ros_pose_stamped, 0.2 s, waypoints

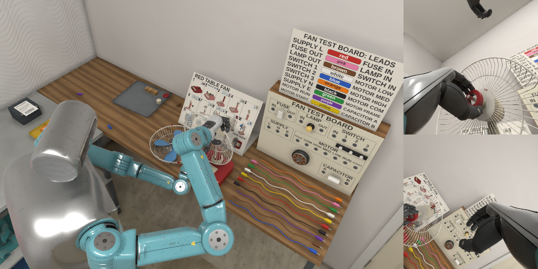R 548 -87 470, 53 1 -85, 76 45 47, 34, tips 15 23 125, 21 71 125, 4 71 126. L 607 74 267, 95 30 3, 13 -32 -94, 39, tips 15 -20 124, 21 -73 126, 4 -74 125. Base. Camera 32 -704 1281, 40 58 -71, 83 -56 2
right_pose: {position: {x: 0.5483, y: -0.0868, z: 0.4696}, orientation: {x: 0.504, y: 0.819, z: 0.147, w: 0.230}}
right_gripper: {position: 0.0337}
right_thumb: {thumb_x: 0.0153, thumb_y: 0.0226, thumb_z: 0.1246}
right_index: {index_x: 0.0214, index_y: 0.0712, index_z: 0.1252}
right_middle: {middle_x: 0.0036, middle_y: 0.0713, middle_z: 0.1257}
left_pose: {position: {x: 0.6069, y: 0.0738, z: 0.2666}, orientation: {x: -0.624, y: 0.307, z: -0.522, w: 0.494}}
left_gripper: {position: 0.0386}
left_thumb: {thumb_x: 0.0147, thumb_y: -0.0198, thumb_z: 0.1243}
left_index: {index_x: 0.0211, index_y: -0.0732, index_z: 0.1255}
left_middle: {middle_x: 0.0037, middle_y: -0.0736, middle_z: 0.1250}
base: {forward: 0.0000, left: 0.0000, turn_left: 0.000}

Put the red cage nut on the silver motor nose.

right_pose: {position: {x: 0.5484, y: -0.0868, z: 0.4696}, orientation: {x: 0.504, y: 0.820, z: 0.148, w: 0.230}}
right_gripper: {position: 0.0340}
right_thumb: {thumb_x: 0.0154, thumb_y: 0.0225, thumb_z: 0.1247}
left_pose: {position: {x: 0.6145, y: 0.0768, z: 0.2667}, orientation: {x: -0.624, y: 0.308, z: -0.521, w: 0.494}}
left_gripper: {position: 0.0234}
left_thumb: {thumb_x: 0.0157, thumb_y: -0.0359, thumb_z: 0.1213}
left_index: {index_x: 0.0204, index_y: -0.0633, index_z: 0.1236}
left_middle: {middle_x: 0.0041, middle_y: -0.0682, middle_z: 0.1235}
base: {forward: -0.0001, left: -0.0002, turn_left: 0.000}
